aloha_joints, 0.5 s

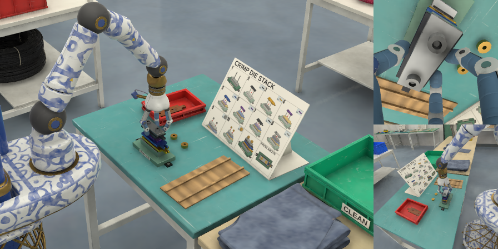R joints 1 27 1 115 -1 39 2, 470 1 108, -2 0 -100, 100 -1 -2, 41, tips 0 -44 149, 18 10 148, -18 11 148. Torso joints 548. Base. Camera -522 -1468 1279, 51 66 -55, 80 -60 1
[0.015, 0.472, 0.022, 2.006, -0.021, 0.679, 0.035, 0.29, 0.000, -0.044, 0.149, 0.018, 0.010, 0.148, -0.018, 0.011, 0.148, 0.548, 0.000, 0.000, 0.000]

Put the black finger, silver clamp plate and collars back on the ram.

[0.014, 0.514, 0.020, 2.009, -0.022, 0.635, 0.037, 0.18, 0.000, -0.021, 0.144, 0.009, -0.005, 0.141, -0.009, -0.005, 0.141, 0.548, 0.000, 0.000, 0.000]
